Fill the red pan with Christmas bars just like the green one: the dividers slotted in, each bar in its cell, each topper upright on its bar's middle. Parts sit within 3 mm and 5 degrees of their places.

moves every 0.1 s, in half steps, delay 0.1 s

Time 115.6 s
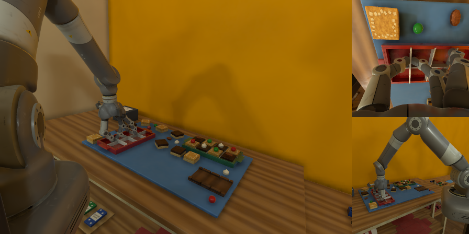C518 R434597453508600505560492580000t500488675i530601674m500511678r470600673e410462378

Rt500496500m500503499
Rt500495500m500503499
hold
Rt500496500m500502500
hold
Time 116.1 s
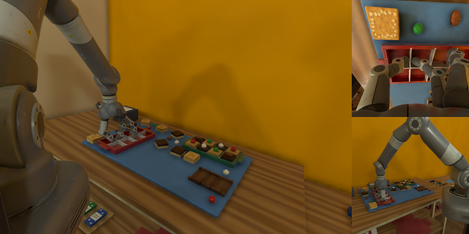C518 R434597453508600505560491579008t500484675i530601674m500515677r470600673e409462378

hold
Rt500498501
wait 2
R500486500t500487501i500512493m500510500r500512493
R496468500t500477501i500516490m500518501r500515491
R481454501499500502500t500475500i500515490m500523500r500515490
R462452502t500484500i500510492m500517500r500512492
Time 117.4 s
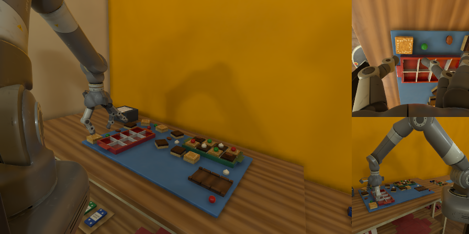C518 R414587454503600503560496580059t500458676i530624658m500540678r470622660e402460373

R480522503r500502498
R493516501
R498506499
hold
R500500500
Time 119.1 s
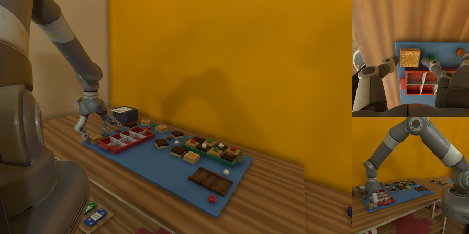C518 R411596455502600502560497580059t500458676i530625657m500540678r470624657e401464377

R500500500
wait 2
Rt500505500m500496500
Rm500495500
Rt500505500
Rt500506500m500495500
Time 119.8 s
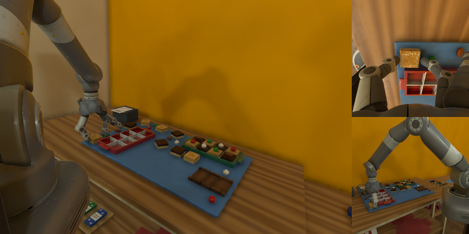C518 R411596455502600503560497580051t500462676i530625657m500536678r470624657e401464377

Rt500506500m500495500
Rt500502500m500498500
Rt500502499i500495504m500495499r500495504
Ri500493506r500493506
Rt500504499i500493506m500494499r500493506
Ri500492506r500492506
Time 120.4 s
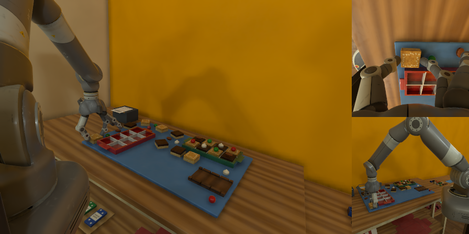C518 R411596455502600503560496580049t500463676i530620661m500535678r470620661e401464377

hold
R500496500i500495503
R503482499i500497502r500497502
R506464501
R525452505
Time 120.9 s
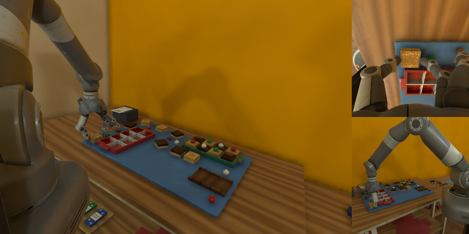C518 R411593455502600503560496580048t500463676i530612667m500535678r470612667e402462375

R550452510
R575468514
R591486517500498500500
R587500517
R570508514
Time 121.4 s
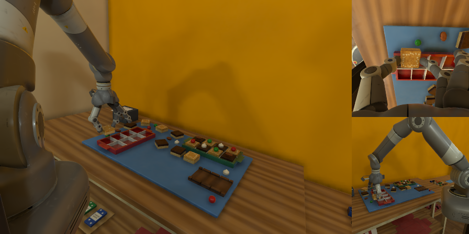C518 R430585458502600503559496581048t500463676i530611667m500535678r470611667e412460377

R543516508
R523520504
R509514500
hold
R500502500
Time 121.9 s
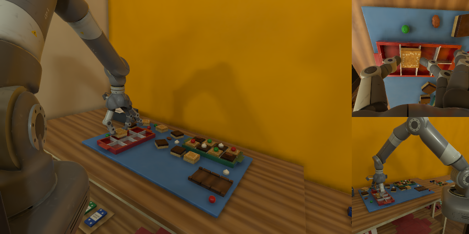C518 R438588460502600503559496581048t500463676i530611667m500535678r470611667e415462380

hold
hold
hold
hold
R500502500
R498506499
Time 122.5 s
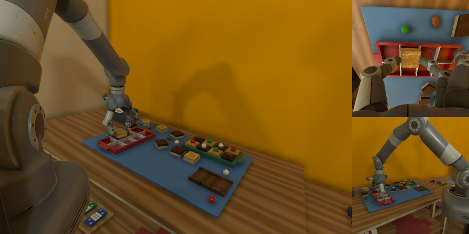C518 R438589460502600503559496581048t500463676i530611667m500535678r470611667e415463380

R498510499
R500510500
R502510501
R500512500
R500510500
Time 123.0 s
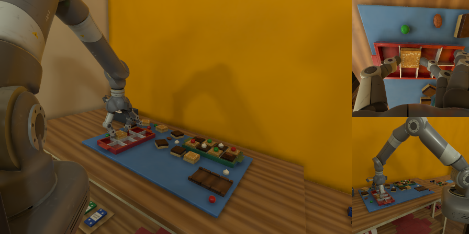C518 R438592460503600503559496581048t500463676i530611667m500535678r470611667e415464382

R500508500
hold
R498502499
hold
hold
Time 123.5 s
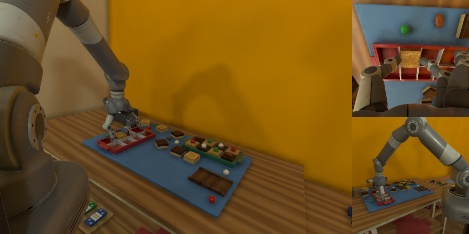C518 R438593460502600503559496581048t500463676i530611667m500535678r470611667e415465382

hold
Rt500502500m500497500
Rt500499500m500499500
Rt500498500m500501500
Rt500497500m500503500
Rt500497500
Ri500504497r500504497
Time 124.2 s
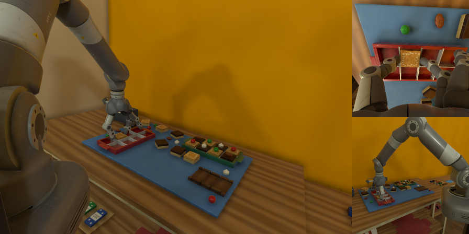C518 R438593460502600503559496581053t500461676i530611667m500537679r470611667e415465382

Ri500509494r500509494
Ri500510492r500510492
Ri500508494r500508493
Ri500504496r500505496
Rr500504497
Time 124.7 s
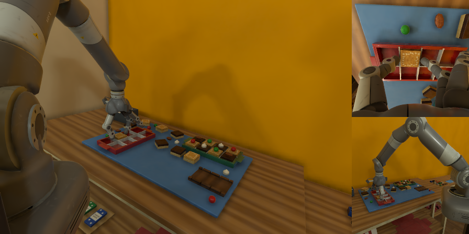C518 R438593460502600503559496581055t500460676i530620661m500538679r470622659e415465382

Ri500504496
Ri500505496
R502490501t500498500m500502500
R501476503499498502500
R501468519i500501499
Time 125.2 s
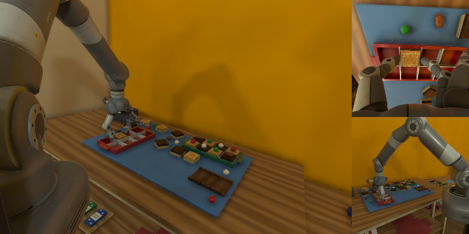C518 R438592460502600503559496581057t500459676i530624657m500539679r470625657e415464381

R505470549500496500500
R507480577500492500500
R507490598500490500500
R508498601500488500500
R509502594500488500500
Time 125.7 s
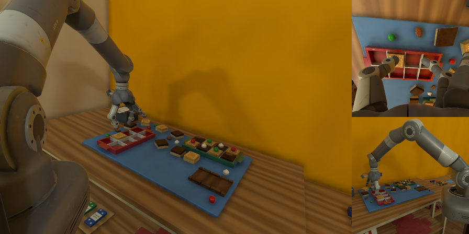C518 R439586479502600502553497585059t500458676i530625657m500540678r470625657e419476392

R509502590503490499500
R508506580503492499500
R506510567502494501500
R504518546502496501500
R502520524
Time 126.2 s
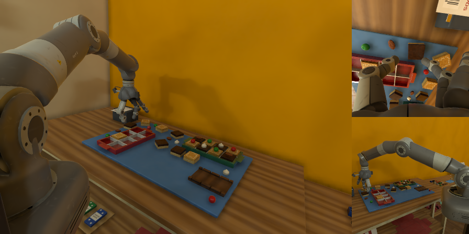C518 R441588500502600502546498589059t500458676i530625657m500540678r470625657e427500404

R500512512
R500506504
R500502500
hold
hold
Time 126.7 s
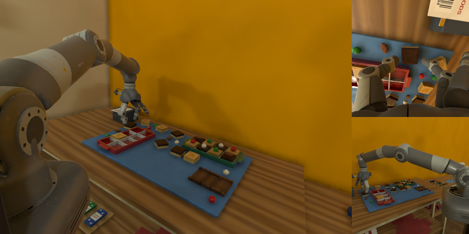C518 R442591502502600502546497589059t500458676i530625657m500540678r470625657e428502405

hold
hold
R503506499
R506514501500498500500
R504518500
R500518500
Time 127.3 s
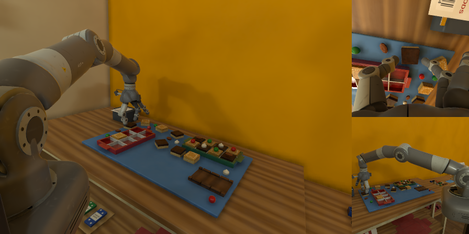C518 R442592502502600503545497589059t500458676i530625657m500540678r470625657e428503405

R498514499
R500512500
hold
R500504500
hold
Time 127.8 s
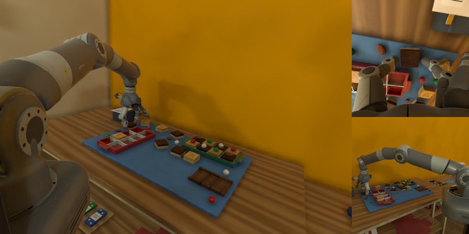C518 R442596502502600503545497589059t500458676i530625657m500540678r470625657e428504405

hold
hold
Rt500505500m500495500
Rm500494500
Rt500506500
Rt500506500m500494500
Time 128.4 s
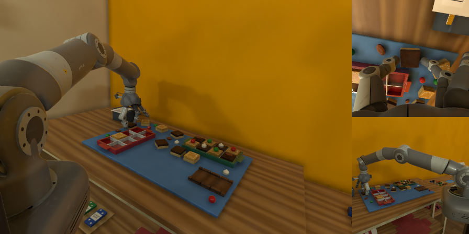C518 R442596502502600503545497589051t500461676i530625657m500536679r470625657e428504405

Rt500502499m500498499
Rt500503499i500497503m500494498r500498502
Ri500494505r500495504
Rt500504499i500494505m500494499r500494505
Ri500495504
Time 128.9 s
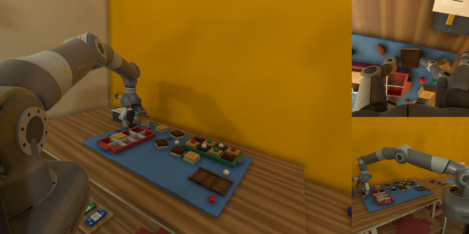C518 R442596502502600503545497589048t500463676i530621660m500534678r470621660e428504405

Ri500494504r500494504
hold
R500496500i500494504r500494504
R501482498
R505466496500502500500i500497502r500497502
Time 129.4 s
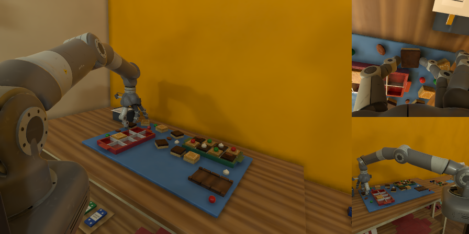C518 R442595502502600503545497589047t500464676i530613666m500534678r470613666e428503405

R517456482500504500500
R534456464500508500500
R551464446500510500500
R563478432500512500500e499422465
R569492426498512499500
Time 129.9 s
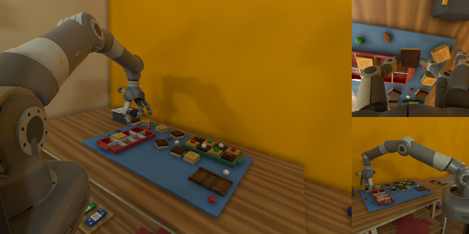C518 R451585493502600503551496586047t500464676i530611667m500534678r470611667e428485398

R565500429498512499500
R558506438498510499500
R545510452498508499500
R528514470
R514518483
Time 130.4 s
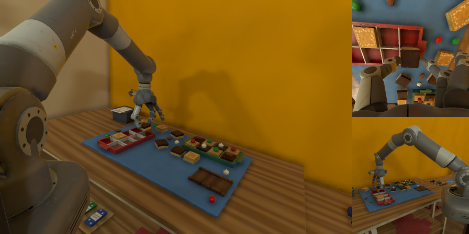C518 R467586476502600503559496581047t500464676i530611667m500534678r470611667e431475392

R506514494
R501506498499502502500
hold
R500500500
hold
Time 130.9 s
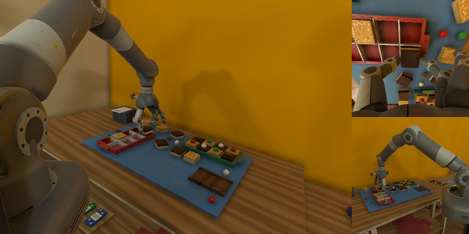C518 R468589475502600502559497580047t500464676i530611667m500534678r470611667e431475392

hold
hold
R498506499
R498510499501500498500
R498510499
R500508500
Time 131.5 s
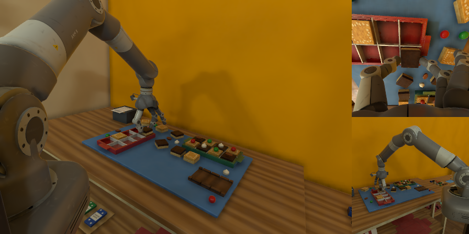C518 R467591475502600502559497580047t500464676i530611667m500534678r470611667e431476393

R500510500
R500510500
R500508500
R500506500
R500504500
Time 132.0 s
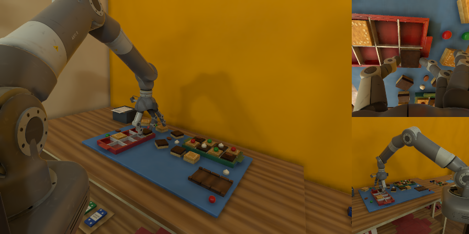C518 R467593475502600503559497580047t500464676i530611667m500534678r470611667e431477394

R500502500
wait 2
Rt500502500m500498500
Rt500501500m500501500
Rt500498500m500502500
Rt500497500m500503500
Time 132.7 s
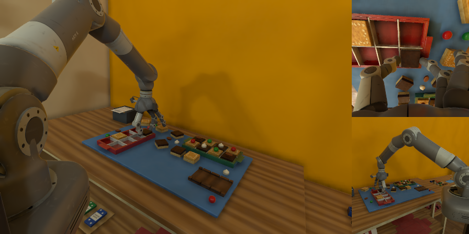C518 R467593475503600503559496580049t500463676i530611667m500535678r470611667e431477394

Rt500497500
Rm500502500
hold
Ri500502499r500502499
Ri500508495m500501500r500507495
Ri500510493r500510493
Ri500509493r500509493
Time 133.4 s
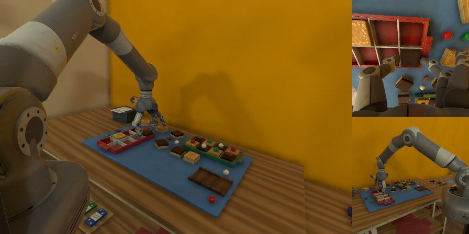C518 R467593475502600503559496580054t500460676i530619662m500537678r470617663e431477394

Ri500505495r500507495
Ri500505496
R502492501t500497500i500504496m500502500r500503498
R503476499
R519466504500504500500i500505496m500502500
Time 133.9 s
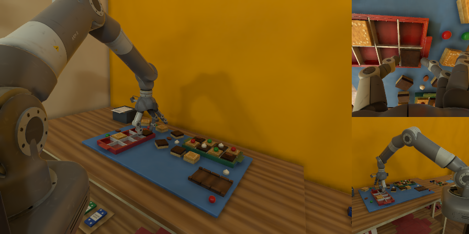C518 R468591475503600503559496580057t500459676i530621660m500539678r470624657e431476393

R545468509500510500500
R574480516500514500500i500503497r500502498
R593490522499520502500
R604496524499522502500
R605500522500522500500
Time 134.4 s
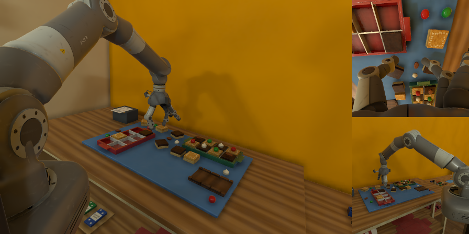C518 R489586480502600501571497570059t500458676i530625657m500540678r470623659e443483397

R594504521503520499500
R579508519503516499500
R557514513502512501500
R533520507
R514518503501502498500
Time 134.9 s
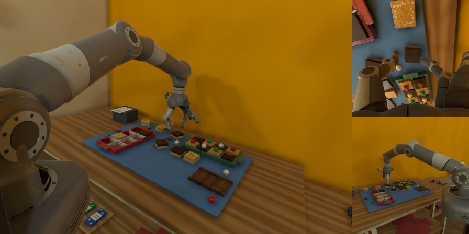C518 R508589484502600502580498560059t500458676i530625657m500540678r470623659e457497400

R503510502
hold
hold
hold
R500500500
